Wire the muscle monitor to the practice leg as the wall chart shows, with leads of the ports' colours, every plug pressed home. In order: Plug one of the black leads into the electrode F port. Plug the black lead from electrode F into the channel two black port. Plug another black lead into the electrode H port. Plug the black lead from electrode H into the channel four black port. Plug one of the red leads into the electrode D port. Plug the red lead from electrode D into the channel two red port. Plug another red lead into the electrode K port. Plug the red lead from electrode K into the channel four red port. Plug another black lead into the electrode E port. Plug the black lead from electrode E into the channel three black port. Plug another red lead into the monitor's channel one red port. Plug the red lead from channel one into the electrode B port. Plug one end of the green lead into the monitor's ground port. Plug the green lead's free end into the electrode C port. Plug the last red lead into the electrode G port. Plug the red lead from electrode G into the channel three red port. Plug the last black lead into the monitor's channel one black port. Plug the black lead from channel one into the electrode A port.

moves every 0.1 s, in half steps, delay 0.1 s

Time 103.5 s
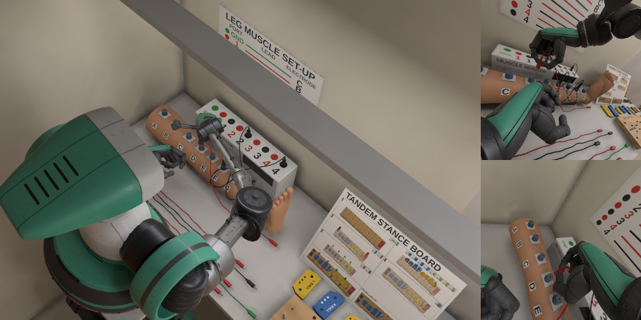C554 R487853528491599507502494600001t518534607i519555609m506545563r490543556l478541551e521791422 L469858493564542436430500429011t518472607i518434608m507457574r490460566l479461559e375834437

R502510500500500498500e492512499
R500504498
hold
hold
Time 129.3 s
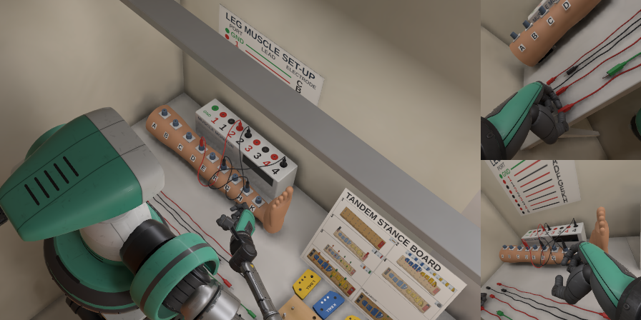C554 R509852455442557558571499571012t517528607i517566608m507544574r490540566l479539559e543801331 L406897508500600499429499429001t518466606i519444608m507456571r490460562l479460556e351814426

L543434494483508488500t500494498i501507497m500500497r500500497l500500498
L563426488477512484500m500500497r500499497l500500498
R498500502 L578428483476514482500m500500497l500499498
R491496507500500498500 L588432482476514482500m500500497r500499498l500499498
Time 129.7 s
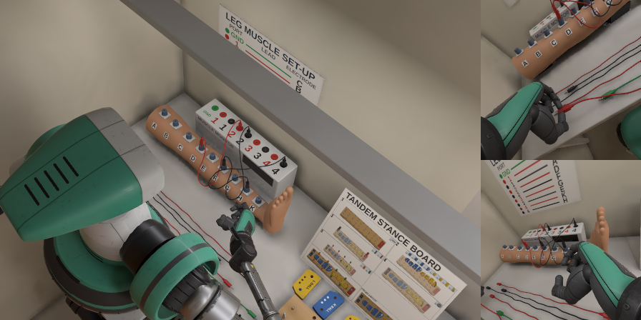C554 R509851455442557558571499571012t517528607i517566608m507544574r490540566l479539559e543801331 L416884506508599487425498434001t518466606i519444608m507456567r490460559l479460553e348811431

R481492514503500494500 L594438481474514481500
R463486529505500486500 L596442479474514481500m500499498r500499498l500499498
R446484543508502481500e490548545 L596446479474512481500e524528559
R430480554508502477500 L599450477474512481500e532532559
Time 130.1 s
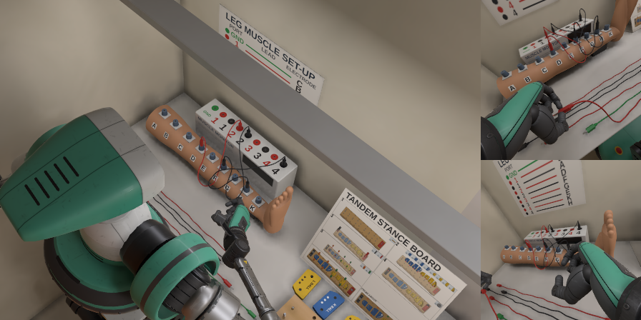C554 R504850459446559560570493571012t517528607i517566608m507544574r490540566l479539559e542804334 L436871501518593469419496442001t518466606i519444608m507455564r490459556l478459551e349814442

R424480561510502475500 L601452478474514481500m500500499r499498499e538532562
R423486565510502475500 L603456476474514481500
R425494565510502475500 L603458474474512481500
R434504562510502477500 L601466472476512482500
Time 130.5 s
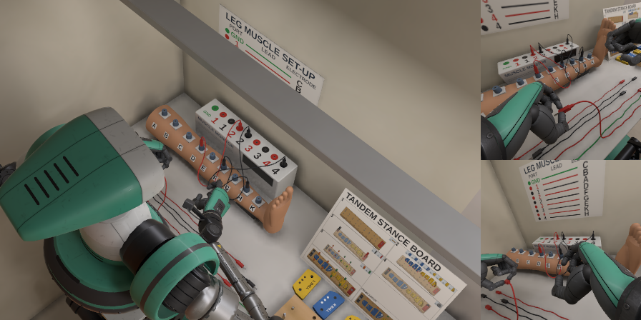C554 R489847472457564564569477569012t517528607i517566608m507544574r490540566l479539559e537817348 L457861495525583450413496451001t518466606i519444608m507455563r490457555l478458551e356820454

R442510557510502479500e453548568 L593474471478512482500
R460512542508502483500 L573484475481508486500
R475510528505500488500 L548492481489504491500
R489506511 L523496488494502495500
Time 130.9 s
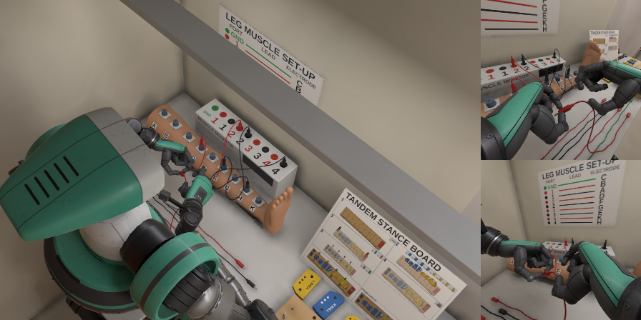C554 R479849482467565568565463566012t517528607i517566608m507544574r490540566l479539559e528827362 L474856489529572437410499457001t518466606i519444608m507455562r490457555l478458551e368826463

hold
Rt501501500
R500500500
Li501507496
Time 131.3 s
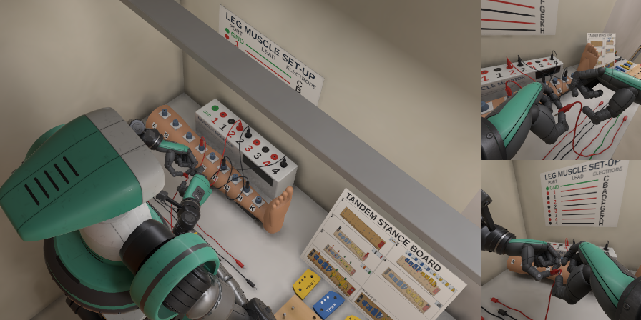C554 R478849483467565569564462566012t517528607i517566608m507544574r490540566l479539559e526828363 L475856488529571436409499458001t518466606i519444608m507455562r490457555l478458551e370828463

R499502506498500502500 Lt501492496i502508494
R499504510498500504500 Li502509494
R496508516497500506500 L500500500t500491496
R494512522495500508500 Lt500491496
R492516523
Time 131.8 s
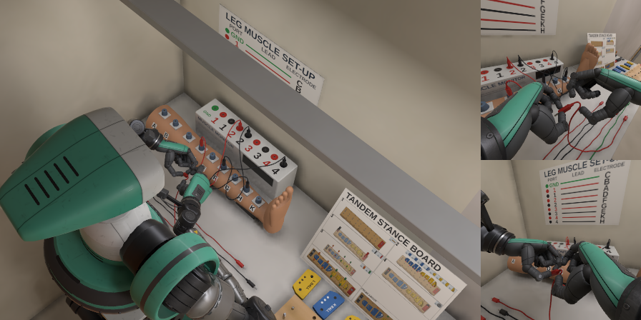C554 R478851485466565568565465567012t518528607i517566608m507544574r490540566l479539559e526829365 L475856488529571436409499458001t518466606i519444608m507455562r490457555l478458551e370828463

R490516521t500501500i500499500
R490516515t500505500i501495500
R493510511500500502500
R497506506i501495500
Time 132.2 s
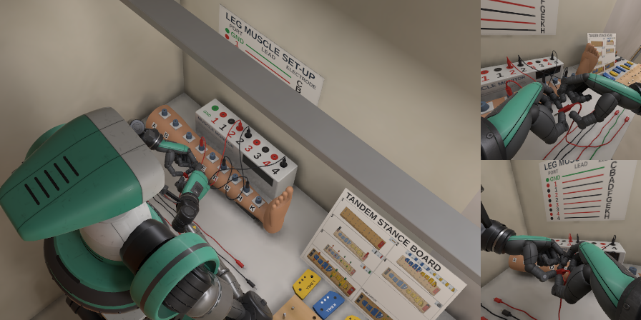C554 R476854489464565567566467568009t518530607i518564608m507544574r490540566l479539559e523830369 L475856488529571436409499458001t518466606i519444608m507455562r490457555l478458551e370828463

Rt500499500i500495500
Rt500497500i500495500
Ri500495500 Lt501492496i502509495
Ri501495500 Lt501496498i501504498
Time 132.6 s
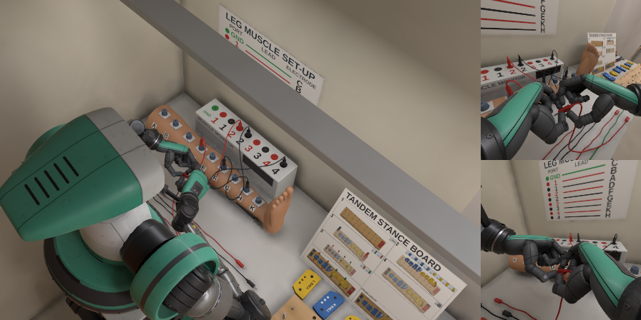C554 R476854490464565567566468567006t518531607i518559608m507544574r490540566l479539559e523830369 L475856488529571436409499458001t518465606i519445608m507455562r490457555l478458551e370828463

R498500500i501495500 L502496500t500500499i500499500
Ri501495500 L502494500t500501500
R498500500t500501500i500499500 Lt500502500i500498500
Rt500504498i500498498 L497490508t500503500i499497499
